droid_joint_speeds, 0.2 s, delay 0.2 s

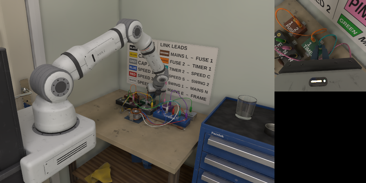R joints 8 62 77 57 35 -106, 776 2 57, 36 43 -82, 78 -63 1, 11. Torso joints 602. Base. Camera -376 -642 602, 78 52 -36, 56 -82 3

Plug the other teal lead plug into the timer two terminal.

[0.00, -0.01, 0.02, 0.02, -0.01, -0.02, 1.00, -0.001, 0.000, 0.000, 0.00]
